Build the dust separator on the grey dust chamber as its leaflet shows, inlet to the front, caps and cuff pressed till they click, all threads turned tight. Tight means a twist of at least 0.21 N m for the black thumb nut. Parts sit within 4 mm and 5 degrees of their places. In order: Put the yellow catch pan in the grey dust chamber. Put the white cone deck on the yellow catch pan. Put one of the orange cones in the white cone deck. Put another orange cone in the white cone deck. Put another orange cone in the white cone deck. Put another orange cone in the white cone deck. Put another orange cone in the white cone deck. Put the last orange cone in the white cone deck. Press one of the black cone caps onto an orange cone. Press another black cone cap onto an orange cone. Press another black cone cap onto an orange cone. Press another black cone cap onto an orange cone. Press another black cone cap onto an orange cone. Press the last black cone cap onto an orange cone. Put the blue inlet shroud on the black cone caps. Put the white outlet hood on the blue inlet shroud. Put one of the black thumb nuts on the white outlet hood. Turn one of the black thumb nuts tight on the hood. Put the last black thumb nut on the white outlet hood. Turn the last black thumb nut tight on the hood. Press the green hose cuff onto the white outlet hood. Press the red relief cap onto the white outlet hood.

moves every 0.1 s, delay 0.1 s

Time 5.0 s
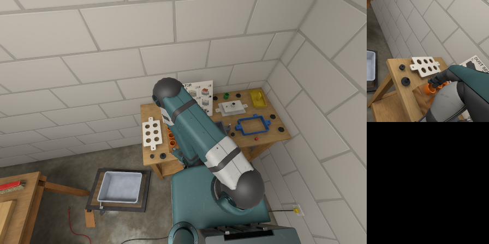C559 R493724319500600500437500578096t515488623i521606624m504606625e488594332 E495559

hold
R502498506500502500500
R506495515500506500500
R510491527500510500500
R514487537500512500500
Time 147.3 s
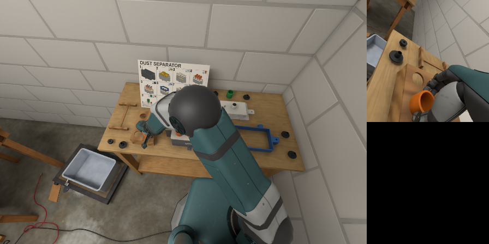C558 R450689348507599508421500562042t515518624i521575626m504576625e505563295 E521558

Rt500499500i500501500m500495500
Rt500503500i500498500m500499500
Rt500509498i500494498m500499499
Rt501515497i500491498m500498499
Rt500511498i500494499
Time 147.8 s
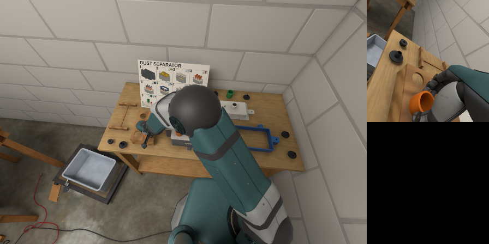C558 R450689348507599508421500562039t515519624i521573625m504574625e505562295 E521558

R500498500t501511498i499493499m500496499
R500493500i499492499
R500488500
R500490500
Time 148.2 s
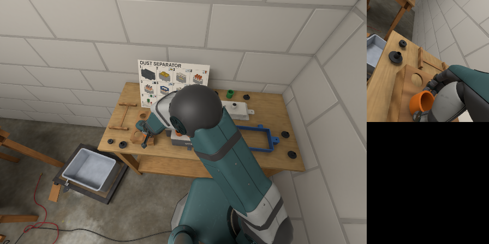C558 R450687348507599508421500562038t515520624i521573625m504574625e505562294 E521558

Rt501511498
Rt501512498i500491498m500495499
hold
R501497500
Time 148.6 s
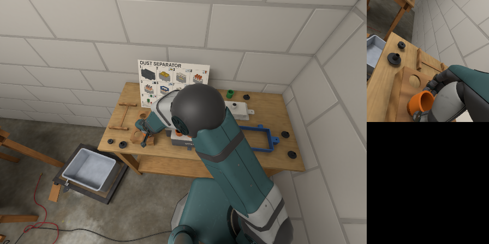C558 R449686348507599508421500562038t515520624i521572625m504574625e506560293 E521558

R501488500t501513498
R501477500
R501463500t501514498
R503453501
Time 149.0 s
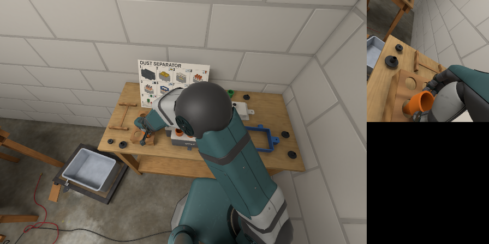C558 R450679348507599508421500562038t515519624i521572625m504573625e508557291 E521558

R510447503500502500500t501515497i499491498
R519448506500504500500
R531455510500506500500
R541465514500508500500
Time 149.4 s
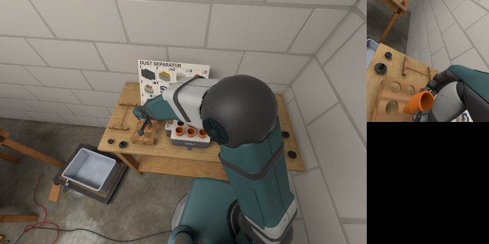C558 R455658350506599508424499564038t515520624i521572625m504574625e518547283 E521558

R549477517500510500500
R554487519499511499500
R557497519499512499500
R556506519500512500500
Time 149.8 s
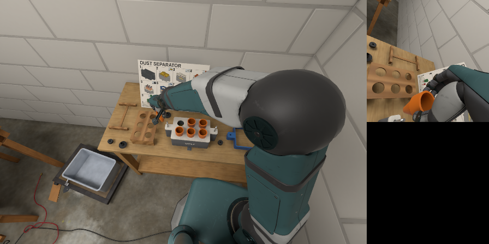C558 R475649357508599507434500575038t515520624i521572625m504574625e529540278 E521558

R549522518500511500500
R541535515500509499500
R527544510500505499500
R514544505
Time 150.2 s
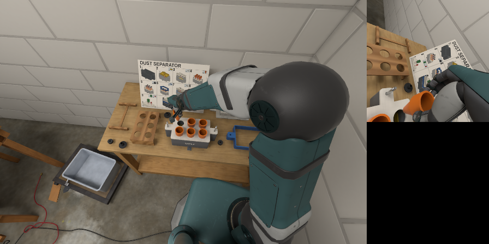C558 R493659362509599506445500584038t515520624i521572625m504574625e533541282 E521558

R506542502500501500500
R503538501
R501531500
R500523500t501511498i500493499m501496499
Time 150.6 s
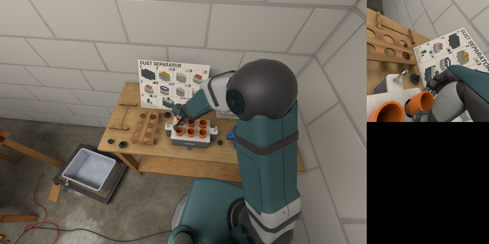C558 R495676363509599505446501584038t515520624i521572625m504574625e529548293 E521558

R500512500t500504500i500498500m500499500
Rt500499500i500501500m500501500
Rt500497500i500503500m500503500
R501500499t500495500i500505500m500505500
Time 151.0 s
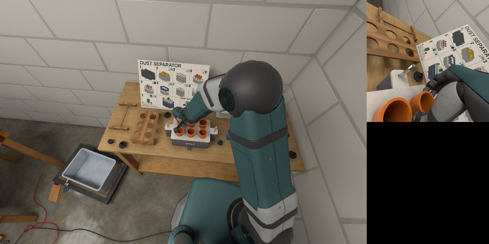C558 R495681363509599506446500584041t515518625i521574626m504575625e527552297 E521558

Rt500494500i500507500m500507500
Rt500496500i500505500m500504500
hold
hold
hold
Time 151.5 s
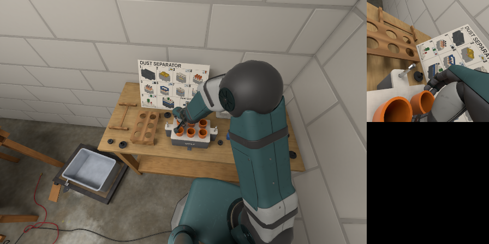C558 R495681363509599506446500584052t515513625i521580625m504581625e527552297 E521558

R500490500t500506500i500495500m500495500
R497480499500499500500
R486474496500497500500t500502500i500499500m500499500
R473475492500494500500t500506499i500497499m500498499
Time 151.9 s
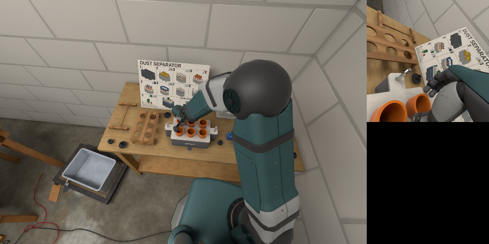C558 R494676363509599506445500584044t515517625i521576626m504577625e528550295 E521558

R460483488500492501500t500500499i500499500m500499500
R452491486499492502500t500505499i500495499m500497499
R448498484498492502500t501509499i500493500m500496500
R447502484498492502500t500499500i500501500m500499500
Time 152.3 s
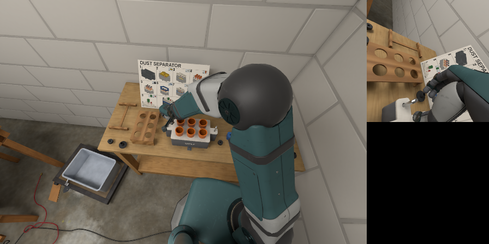C558 R477669358507600506437500578039t515520624i521574625m504575625e525547289 E521558

R446504483498493502500t500497501i500503501
R447506483498493502500
R447506483499493502500m500501500
R447507483499493502500t500499500
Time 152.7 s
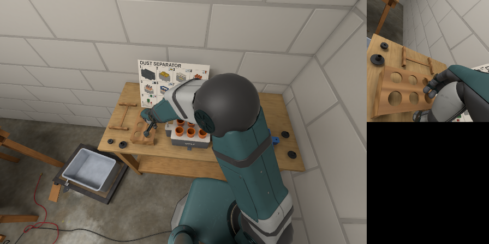C558 R456671352505600504429501570040t515519624i521575626m504574625e516551289 E521558

R447508483499494502500
R448510484499494502500
R449513484498495502500
R450517484498496502500
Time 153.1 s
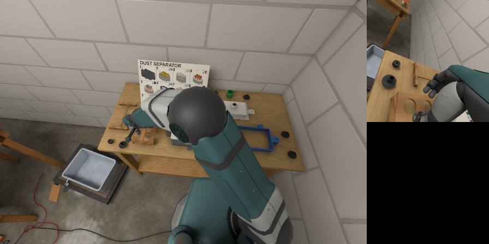C558 R434675346502600502423500563041t515519624i521575626m504575625e505558289 E521558

R453522484499496502500
R457527486500495502500
R468532490500496501500
R480534493
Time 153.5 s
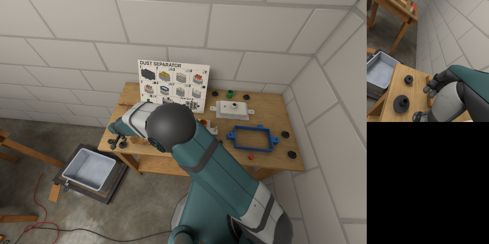C558 R415685340500600500419500558041t515519624i521575626m504575625e494569289 E521558

R490529496500499501500
R497521498
R500511500
hold
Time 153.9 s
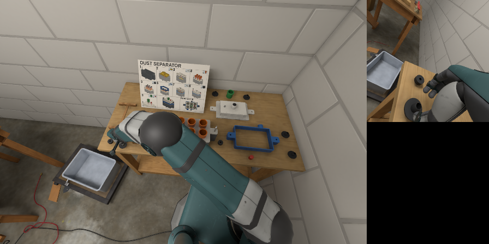C558 R412696339500600500418500557041t515519624i521575626m504575625e488579291 E521558

hold
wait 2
R501508500t500505500i500494499m500495500
R501516500
R500518500t500505500i500495500
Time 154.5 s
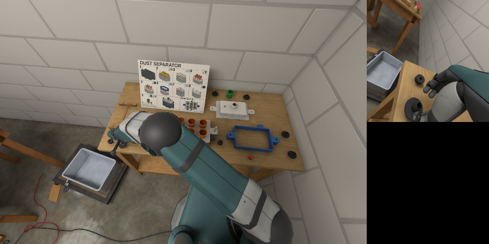C558 R412697339500600500418500557040t515519624i521574626m504574625e487580291 E521558

R500514500t500502500i500499500m501500500
R500507499t500507499i500496500m500499500
Rt500502500i500498500
R500500500t501508498i500495499m500496499
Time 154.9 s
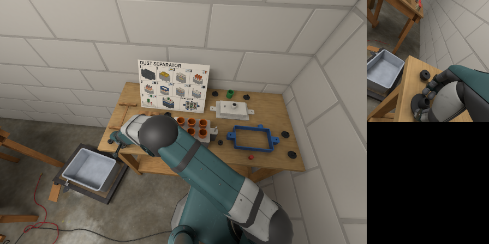C558 R412703339500600500418500557030t515525624i521569625m504571625e486584292 E521558

Rt500501500i500499500m500499500
R501500500t500505499i500496499m500498500
Rt499500501i500497501m500497501
Rt500501501m500496501
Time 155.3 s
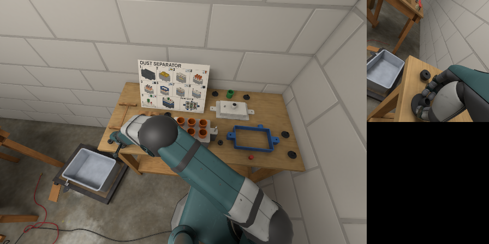C558 R412703339500600500418500557022t516530623i521566625m504568625e486584292 E521558

Rt500501501i500497501m500496500
Rt500503501i500495500m500495500
Rt500504500i500494500m500494500
Rt500505500i500494500m500495500
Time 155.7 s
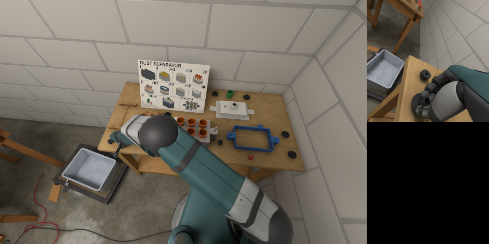C558 R412703339500600500418500557016t515531624i521561626m504563625e486584292 E521558

Rt500501500i500499500m500494500
R500500500t500504499i500496499m500499499
Rt501510497i500493497m500497498
Rt501516495i499490496m500497498
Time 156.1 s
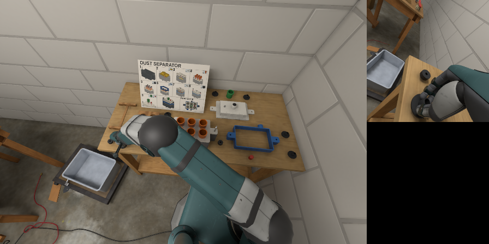C558 R412703339500600500418500557012t515532625i521559626m504559626e486584292 E521558

R500499500t501512496i499492497
R500493500t501512496
R500487500t501512496i499492497m501496498
R500490500m501495498
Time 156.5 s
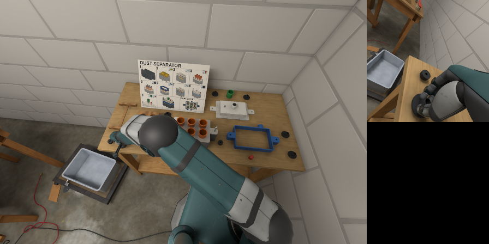C558 R412702339500600500418500557010t515534624i521557625m504559625e486583292 E521558

R501496500
Ri500494498
hold
R500498500
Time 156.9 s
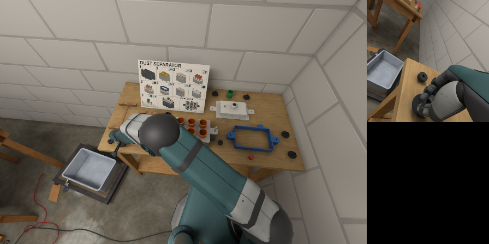C558 R412700339500600500418500557009t515534624i521556625m504560626e487582292 E521558

R501489500
R503479500
R511467501500501500500
R519461502500502500500
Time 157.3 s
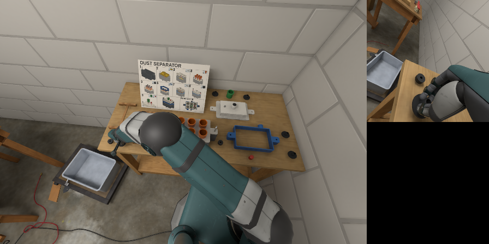C558 R412695339500600500418500557008t515534624i521556625m504560626e488578291 E521558

R530460503500504500500
R538463504499505499500t501513496i499493498m500493497
R546468506499506499500t501514495i499492497
R549474506500506499500t501515495m500492497
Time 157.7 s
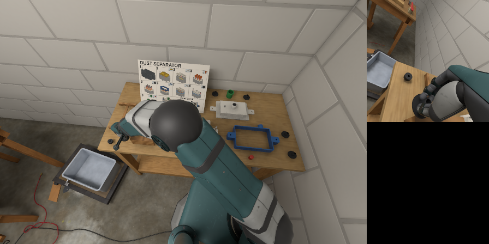C558 R424679340500600500421500561008t515535624i521556625m504560626e498564288 E521558

R553480506500507500500i499492497
R554483507500508500500
R555485507500509499500
R556487507499509499500
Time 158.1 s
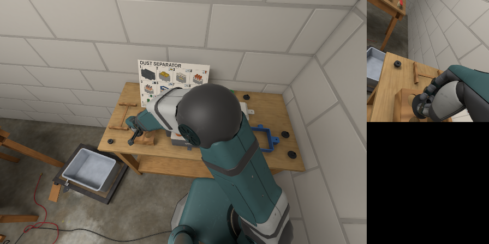C558 R444670342499600501427499569008t515535624i521555625m504560626e511552285 E521558

R556488507499509499500
R557489508500510499500
R557491508500511499500
R557495508500511499500
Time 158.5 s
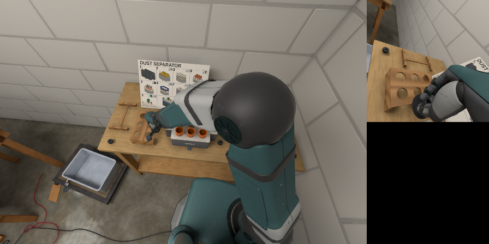C558 R467665344499600500437500578008t515535624i521556625m504560626e523544281 E521558

R555501508500511499500
R550507507500510499500
R535515505500507499500
R520521504500504499500
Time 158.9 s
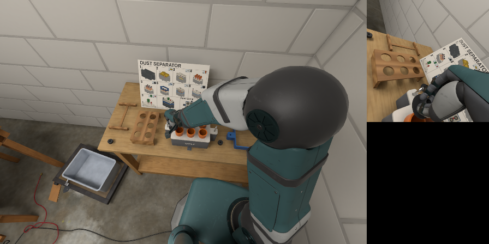C558 R488665347500600500450500587008t515535624i521556625m504560626e531540280 E521558

R509521503t500512496i500494498m501493497
R504518502500501500500t500510497i500495498m501494497
R502510501
hold
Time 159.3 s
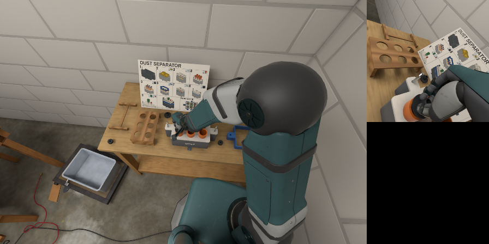C558 R493673347500600500453500588008t515535624i521556625m504560626e530544285 E521558

R501500500
hold
hold
hold
R500505500
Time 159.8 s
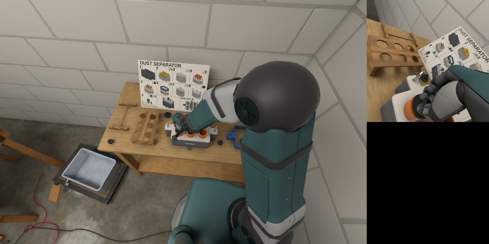C558 R493674348500600500453500589008t515534624i521556625m504560625e530544286 E521558

R500510500
R500512500
R501514499t500512497m500494498
R501514500t501514496i499492498m500495499
